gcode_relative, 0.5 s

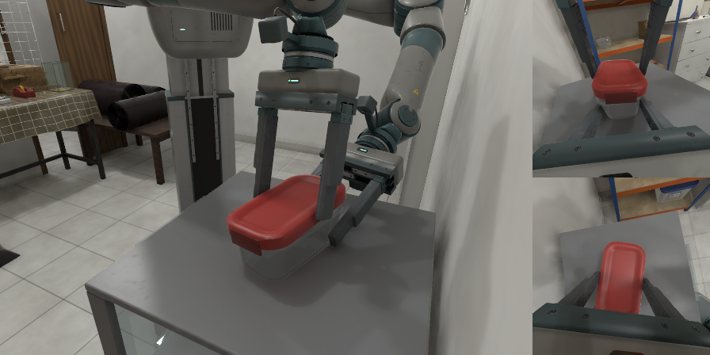R 786 -11 80, 22 -18 -96, -88 -47 -11, 97. L 768 33 22, 42 -81 -40, -89 -45 0, 77. Camera 1148 -172 298, -85 30 -43, 32 95 1

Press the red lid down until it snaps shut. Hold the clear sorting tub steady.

T1 G91 G1 X3.1 Y5.4 Z-8.1 A-6.4 B3.7 C-0.9 S91.0
T2 G91 G1 X0.0 Y0.0 Z0.0 A0.0 B0.0 C0.0 S69.5
